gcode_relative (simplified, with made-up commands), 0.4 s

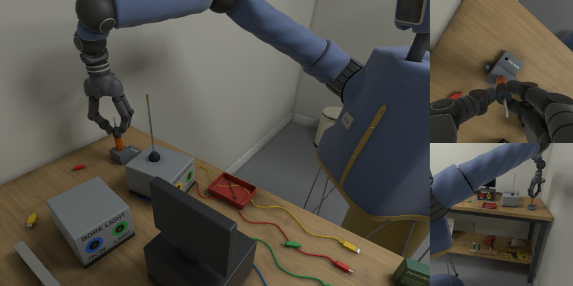R 923 -87 125, -6 1 -100, -98 18 6, 10, tips 0 -17 176, 15 16 177, -15 15 178. Base. Camera 715 666 552, -13 -83 -55, -99 13 3

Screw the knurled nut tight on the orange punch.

G91 G1 X-1.6 Y-1.7 Z-1.0 A-0.2 B-0.3 C-39.4 S0.0
